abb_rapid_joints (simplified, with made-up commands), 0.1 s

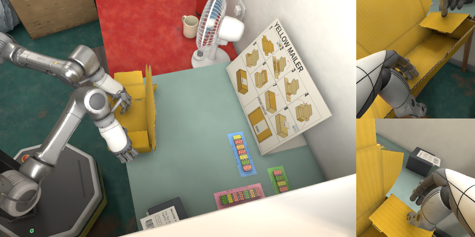R joints 9 4 -41 100 -30 -114 122, 490 -156 868, 24 3 -97, 9 -100 -1, 24, tips 15 30 133, 25 71 135, 7 71 135, -11 71 131. L joints 3 14 -38 108 16 -67 15, 458 58 803, -16 -13 -98, -86 50 7, 64, tips 12 -11 134, 25 -91 135, 7 -91 135, -12 -94 131. Torso joints 865. Base. Camera 499 -553 1823, 17 43 -89, 96 -29 4
T_ROB_R: MoveAbsJ [9.0,4.4,-41.0,99.6,-29.7,-113.5,121.8], v10, fine, tool0;
T_ROB_R: g_MoveTo 24.4;
T_ROB_R: Set_thumb [15.3,30.1,132.6];
T_ROB_R: Set_index [25.0,70.9,135.5];
T_ROB_R: Set_middle [6.7,70.5,135.0];
T_ROB_R: Set_ring [-10.8,70.9,131.4];
T_ROB_L: MoveAbsJ [2.5,14.3,-37.7,107.9,15.8,-66.5,14.9], v10, fine, tool0;
T_ROB_L: g_MoveTo 64.2;
T_ROB_L: Set_thumb [12.1,-10.8,134.0];
T_ROB_L: Set_index [24.6,-90.8,135.3];
T_ROB_L: Set_middle [6.5,-91.5,134.9];
T_ROB_L: Set_ring [-12.4,-94.3,131.2];
Set_torso [864.9];
Set_base [0.0,0.0,0.0];

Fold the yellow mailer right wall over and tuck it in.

T_ROB_R: MoveAbsJ [9.0,4.5,-41.3,95.9,-29.6,-111.6,123.4], v150, fine, tool0;
T_ROB_R: g_MoveTo 24.5;
T_ROB_R: Set_thumb [15.2,29.6,133.8];
T_ROB_R: Set_index [25.0,71.6,135.2];
T_ROB_R: Set_middle [6.4,71.3,134.9];
T_ROB_R: Set_ring [-10.8,70.8,131.4];
T_ROB_L: MoveAbsJ [3.7,14.0,-37.5,105.3,17.8,-67.8,15.1], v150, fine, tool0;
T_ROB_L: g_MoveTo 74.1;
T_ROB_L: Set_thumb [12.2,-10.8,134.1];
T_ROB_L: Set_index [24.5,-91.0,135.3];
T_ROB_L: Set_middle [6.2,-111.0,136.8];
T_ROB_L: Set_ring [-13.4,-92.3,132.2];
Set_torso [862.2];
Set_base [-0.1,0.0,0.0];
